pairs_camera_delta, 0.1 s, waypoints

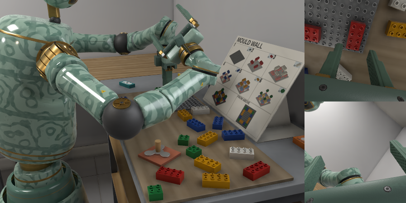R 44 -237 948, -47 -75 46, 65 -65 -39, 110. L 57 -65 1191, 3 94 34, 22 33 -92, 41. Base. Camera 459, -3 -94 -34

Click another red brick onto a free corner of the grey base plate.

R: position x=+48 y=+8 z=+25 rotation rx=-14.8 ry=+0.0 rz=+28.6 | L: position x=+0 y=+0 z=+0 rotation rx=-0.1 ry=+0.2 rz=-0.3 | base forward=+0 left=+0 turn_left=+0.0
